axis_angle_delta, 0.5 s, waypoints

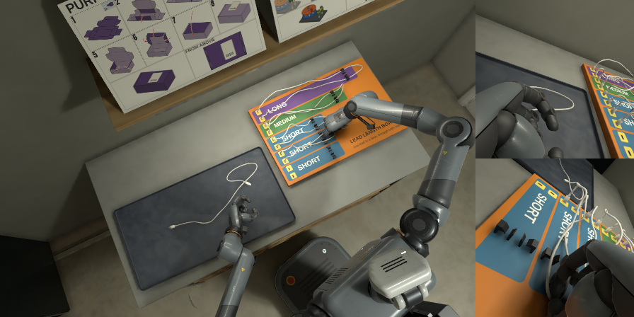R 516 -378 22, -2 -5 -100, 40 92 -5, 0, tips 17 37 108, 24 51 110, 6 44 65, -13 42 57. L 485 78 84, -12 -84 -53, -98 2 19, 10, tips 17 -28 107, 26 -64 109, 6 -44 75, -13 -40 67. Base. Camera 286 218 1508, 25 -14 -96, -63 -77 -5

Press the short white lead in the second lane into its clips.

right position: 0.0 0.0 0.0; rotation: -0.79 0.59 -0.17 0.3; gripper: 0.6; thumb: 0.0 -0.6 -0.1; index: 0.1 1.0 -0.1; middle: 0.0 0.0 1.0; ring: 0.0 -0.2 1.0
left position: 0.0 0.0 0.0; gripper: 1.0; thumb: 0.0 0.0 0.0; index: 0.0 0.0 0.0; middle: 0.0 0.0 -0.1; ring: 0.0 0.0 0.0
base: 0.0 0.0 0.0
